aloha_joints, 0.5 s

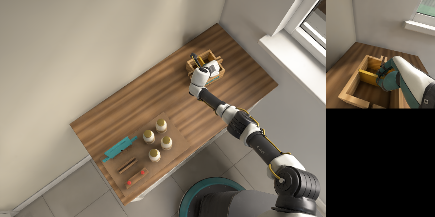R joints 26 41 33 -11 -67 131, 323 -769 879, 23 -35 -91, -77 -64 5, 0, tips 15 38 124, 23 53 125, 7 54 125, -10 40 60, -19 35 58. Torso joints 445. Base. Camera 383 -74 2170, 9 -30 -95, -97 -22 -2
[0.454, 0.718, 0.569, -0.187, -1.171, 2.291, 0.00, 0.015, 0.038, 0.124, 0.023, 0.053, 0.125, 0.007, 0.054, 0.125, -0.010, 0.040, 0.060, -0.019, 0.035, 0.058, 0.445, 0.000, 0.000, 0.000]

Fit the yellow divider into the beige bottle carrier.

[0.454, 0.690, 0.618, -0.206, -1.223, 2.305, 0.00, 0.017, 0.056, 0.117, 0.021, 0.043, 0.121, 0.006, 0.045, 0.121, -0.010, 0.040, 0.060, -0.019, 0.035, 0.059, 0.445, 0.000, 0.000, 0.000]
